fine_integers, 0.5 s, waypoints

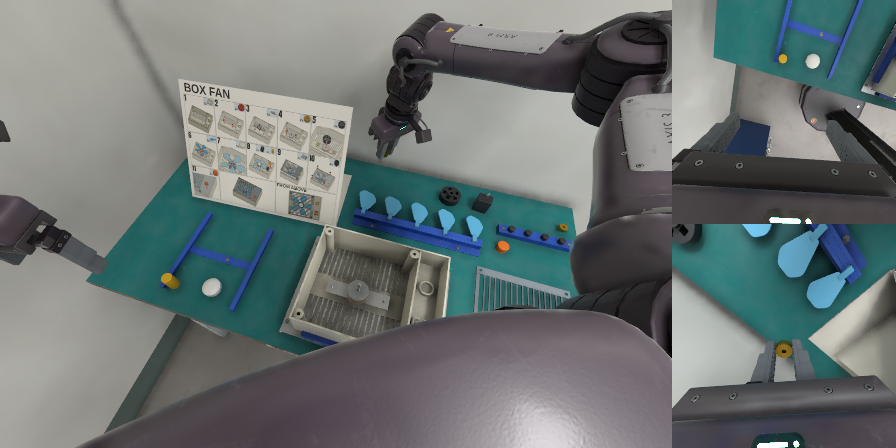R 605 -319 126, 14 4 -99, -25 97 0, 20. L 399 286 298, 0 0 -100, -42 -91 0, 110. Base. Camera 121 -22 652, 50 -17 -85, -32 -95 0
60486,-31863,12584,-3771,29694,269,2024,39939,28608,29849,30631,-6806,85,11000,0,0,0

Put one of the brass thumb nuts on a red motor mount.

54951,-27778,13954,-16268,25469,1150,783,39999,28583,29829,30634,-6809,83,11000,-17,11,0
